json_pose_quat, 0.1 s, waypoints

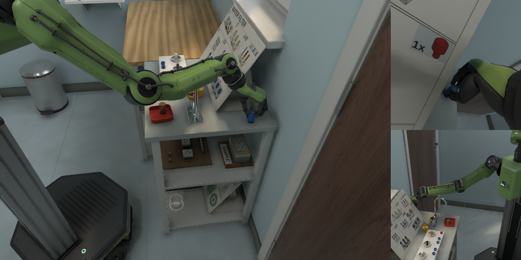R 544 -572 45, 2 -8 -100, 45 -89 8, 18, tips 15 29 124, 24 62 126, 6 61 125, -10 40 60. Base. Camera -195 -845 664, 59 42 -68, 59 -81 1
{"arm": {"position": [0.544, -0.572, 0.045], "rotation": [0.041, 0.972, 0.231, 0.000], "gripper": 0.018, "thumb": [0.015, 0.029, 0.124], "index": [0.024, 0.062, 0.126], "middle": [0.006, 0.061, 0.125], "ring": [-0.010, 0.040, 0.060]}, "base": [0.000, 0.000, 0.000]}

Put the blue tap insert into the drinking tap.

{"arm": {"position": [0.541, -0.568, 0.060], "rotation": [0.040, 0.972, 0.231, 0.000], "gripper": 0.003, "thumb": [0.016, 0.039, 0.121], "index": [0.023, 0.055, 0.124], "middle": [0.006, 0.057, 0.123], "ring": [-0.010, 0.041, 0.057]}}
